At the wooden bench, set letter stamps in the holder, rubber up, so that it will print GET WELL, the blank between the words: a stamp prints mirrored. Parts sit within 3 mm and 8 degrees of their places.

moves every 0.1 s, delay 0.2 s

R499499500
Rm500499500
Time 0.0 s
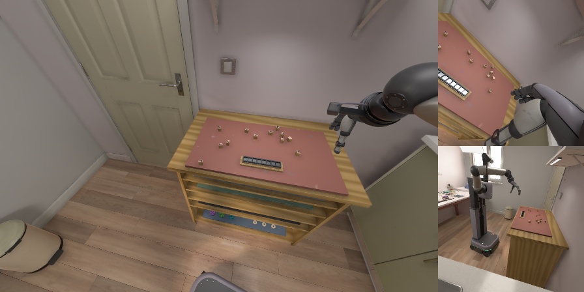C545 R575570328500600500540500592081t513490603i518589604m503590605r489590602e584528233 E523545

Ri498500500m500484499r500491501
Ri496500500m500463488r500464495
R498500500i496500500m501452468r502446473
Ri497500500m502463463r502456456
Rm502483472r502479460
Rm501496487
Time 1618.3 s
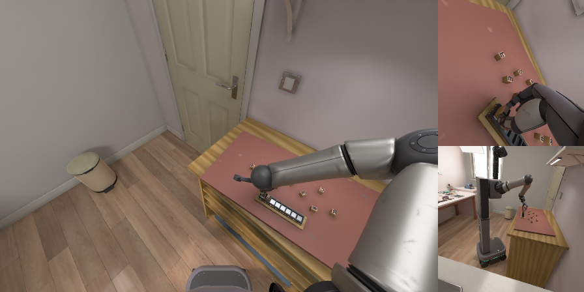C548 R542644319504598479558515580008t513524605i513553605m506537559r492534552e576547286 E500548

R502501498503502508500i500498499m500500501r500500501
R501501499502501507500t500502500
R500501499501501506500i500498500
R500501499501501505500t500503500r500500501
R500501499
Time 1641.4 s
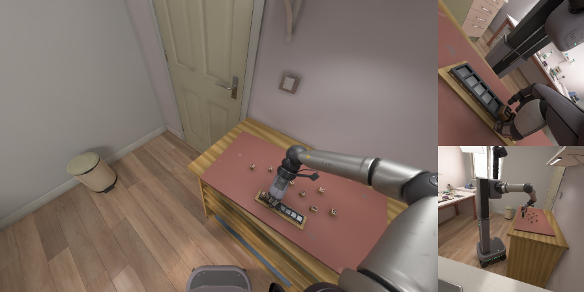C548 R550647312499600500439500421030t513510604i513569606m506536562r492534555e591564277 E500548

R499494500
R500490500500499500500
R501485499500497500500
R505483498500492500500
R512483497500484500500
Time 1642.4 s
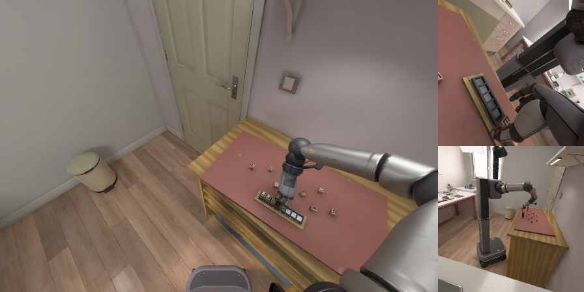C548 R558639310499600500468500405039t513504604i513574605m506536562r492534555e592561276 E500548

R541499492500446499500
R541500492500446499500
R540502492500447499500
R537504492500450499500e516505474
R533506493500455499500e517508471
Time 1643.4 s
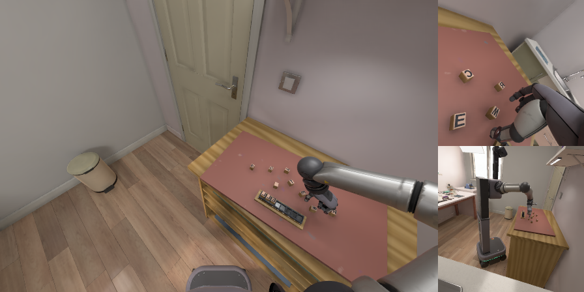C548 R587642305500600500585500447039t513504604i513574605m506536562r492534555e599562262 E500548

R500500500
hold
hold
R500506500500499500500t500509500i500492500
R499512501t500514500i500488500
R499516501i500488500
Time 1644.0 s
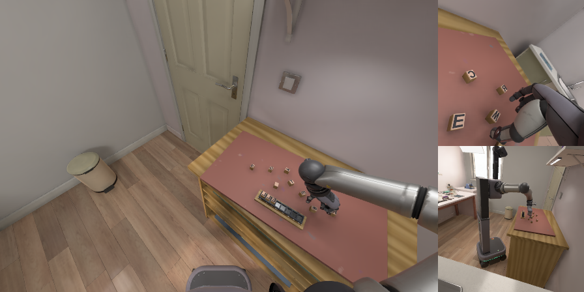C548 R589643305500600500588500453039t513504604i513574605m506536562r492534555e601563260 E500548

R499517501500499500500t500511500i500488500
R499514500t500508500
R499510500t500508500
R499506499t500502500i500496500
Rt500503500
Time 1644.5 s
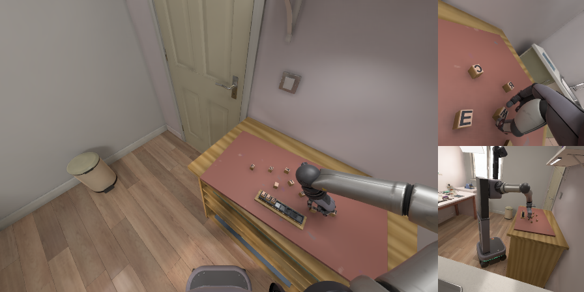C548 R589649305500600500589500454014t513521604i513557605m506536562r492534555e599563263 E500548

Rt500502499i500495499r500500499
Rt500502500i500499500r500500501
Rt500503499i500496499r500500499
Rt500506499i501493498m500500498r500500498
Ri501492498m500500497
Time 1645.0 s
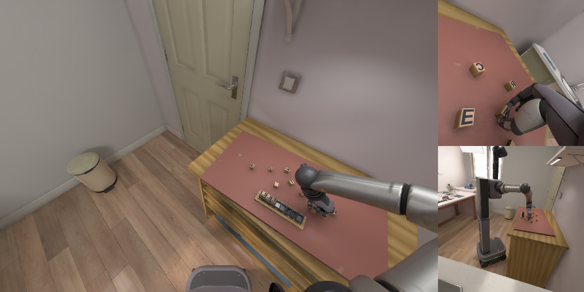C548 R589650305500600500589500454009t513523604i513554605m506536562r492534555e599564264 E500548

Rr500500498
R499496500t501506499m500500497r500500498
R499491500i501495499m500500497r500500498
R498483500500503500500t501505499i501496499r500500498
R495477500500507501500t500503499i500497499m500500498r500501498
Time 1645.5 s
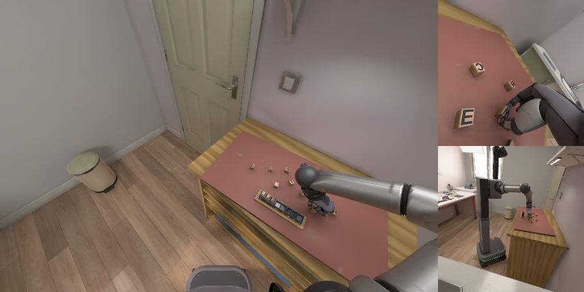C548 R589650305500600500589500454008t513524604i513552605m506536558r492534552e599564264 E500548

R489473501500515502500t500502499i500497499
R481472501500526504500i500498500m500500501r500501500
R473476502500537505500r500500501
R467484502500546507500t501505499i501495499
R463491502501552508500t500504500
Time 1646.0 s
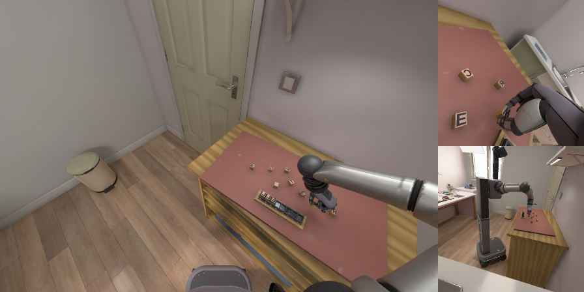C548 R585640305497600501577503437009t513523604i513553605m506536557r492535550e599562262 E500548

R460496502502557508500i500496499
R458498501504559508500t500503500i500497499
R458500501505559507500t500502499i500498499m500500501r500500501
R460502501506556506500
R463504500506552505500i500498500m500500502r500499502
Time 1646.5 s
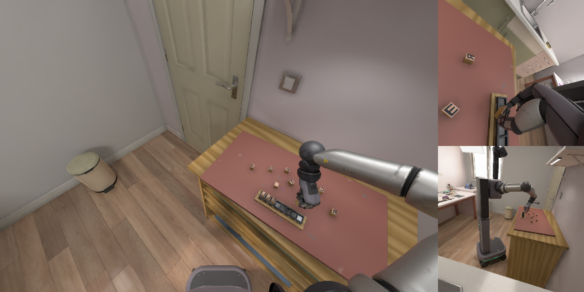C548 R569637306490599510510511401009t513524605i513553605m506536557r492535551e597561266 E500548

R468504500505543504500t500503500i500497500
R475503500504533503500t501507499i501493499m499500500r500499500
R483502500503522502500t501505499i501494498m500501498r500501498
R490501500502512501500i501495499
Rt500504499i500496499m500500499
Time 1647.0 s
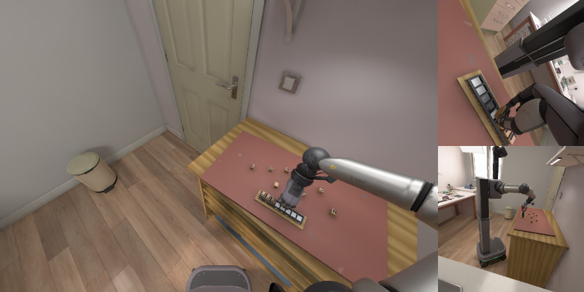C548 R556639307495597523447517417008t513524604i513553606m505536559r492534553e601564260 E500548

Rt500503499i500497499m500500501
Ri500497499r500499501
R499500500500500500500t500502500m500500502r500499502
Ri500498500
R500504499499499501500
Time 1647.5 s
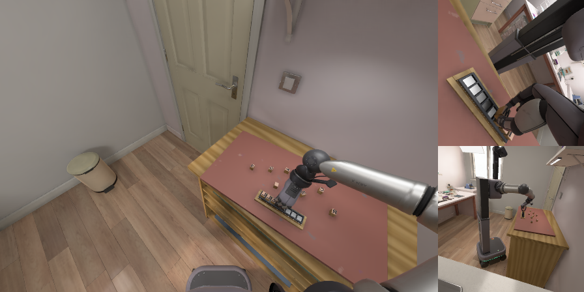C548 R554639307496597524441517421009t513523604i513553605m506537558r492534551e601565258 E500548

R501509499498498502500m500500501r500500501
R501511499
R500511500m500500501r500500501
R499508500500499500500
R499506500
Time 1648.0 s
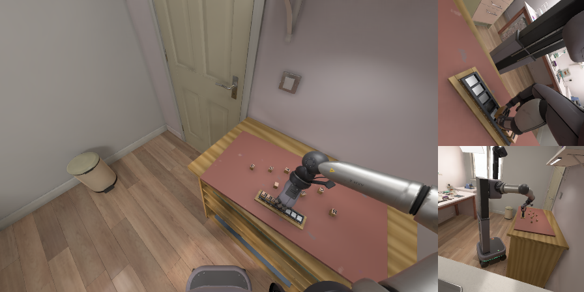C548 R554642307494597522442515420009t513523605i513553606m506537560r492534553e601566260 E500548

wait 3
Rm500500501
hold
hold
R498499498
R498499497
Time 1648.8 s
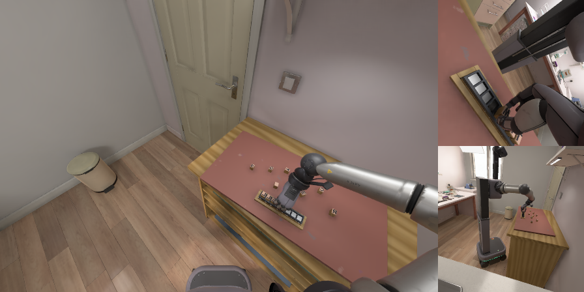C548 R555644307494597522443515419009t513523605i513553606m506537561r492534554e601566261 E500548

R498499498499501498500
R497500499498501496500
R496500500497501494500
R496501501496502493500
R496501501496502492500
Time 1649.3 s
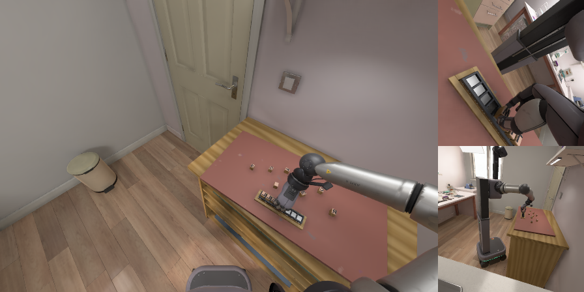C548 R554644307497598521443515420009t513523605i513553606m506537561r492534554e600565261 E500548

R496501501497502492500
R497501500498501493500
R497501500499501494500
R498501500500501495500
R498501500
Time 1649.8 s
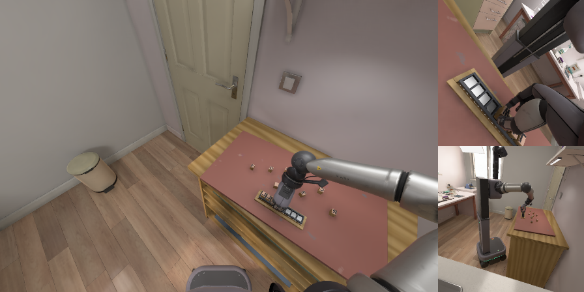C548 R553645307508598517443518420009t513523605i513553606m506537561r492534554e597562267 E500548

hold
hold
hold
R499501500499501500500t500501500i500499500
R499503500t500501500i500500501
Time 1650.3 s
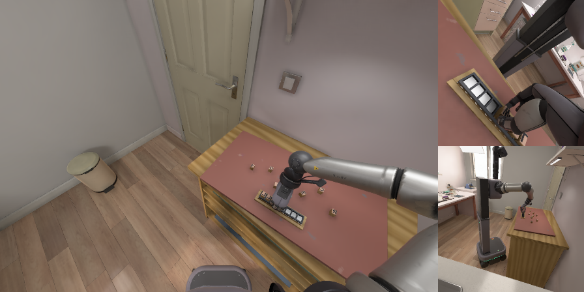C548 R553645307511598517443520421009t513523605i513553606m506537561r492534554e596561269 E500548

R499503500498501501500t500501500i500499500
R500503500t500501500i500500499
Ri500500499
hold
hold
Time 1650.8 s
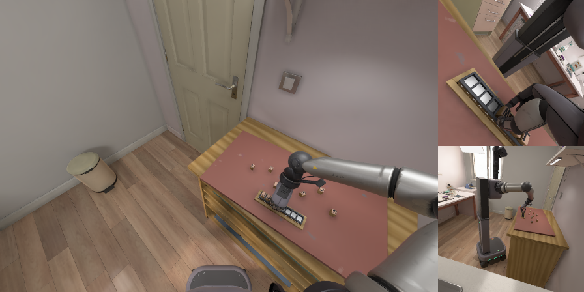C548 R553646307510598515442518421010t513522605i513553606m506537561r492534554e596561270 E500548

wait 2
Rt500502499
hold
R499500500498501501500t501503499
R499500500497501502500t500504499i500497499m500500501r500500502
R500500501496501504500t500508498i501493498r500500501
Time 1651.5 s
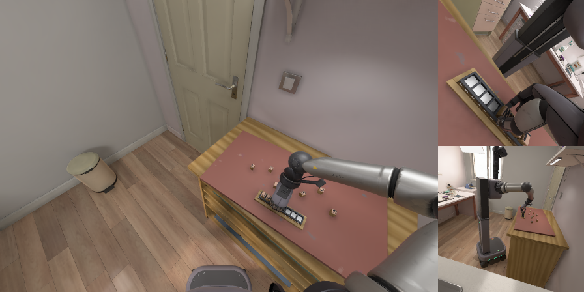C548 R553646307510598515441518421010t513522605i513553606m506537561r492534554e596561270 E500548

R500500501495500504500t501513497i502488496m500500498r500500498
R500500501496500504500t502518495i503483494
R500500501497500502500t502518495
Rm500500497r500500498
Rt502516495i503485494r500500498
